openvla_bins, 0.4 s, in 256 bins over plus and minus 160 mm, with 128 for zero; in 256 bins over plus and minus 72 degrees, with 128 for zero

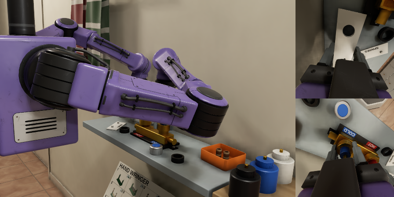R 54 89 945, -3 98 21, -98 -7 18, 42. L -39 69 1168, -3 98 20, -79 10 -61, 55. Base. Camera 347, 3 -98 -21

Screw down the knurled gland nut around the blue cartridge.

128 128 128 126 211 146 88 128 128 128 128 128 128 122 128 128 128
